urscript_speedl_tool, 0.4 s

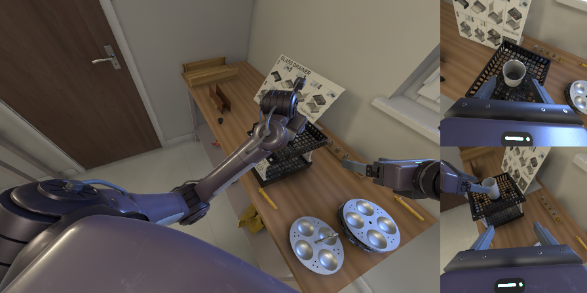R 367 349 231, -4 70 71, 100 0 6, 86. L 237 393 422, 47 74 48, 71 0 -70, 76. Base. Head 27 50. Camera 665, 0 77 64, 100 0 0

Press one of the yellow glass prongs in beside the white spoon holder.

speedl(in_tool([0.000, -0.001, 0.000, 0.00, 0.00, 0.00]), a=5) # right
rq_move(55) # right
speedl(in_tool([0.000, 0.000, -0.027, 0.00, 0.00, 0.00]), a=5) # left
rq_move(78) # left
set_base([0.000, 0.000, 0.000])
set_head([0.00, 0.00])
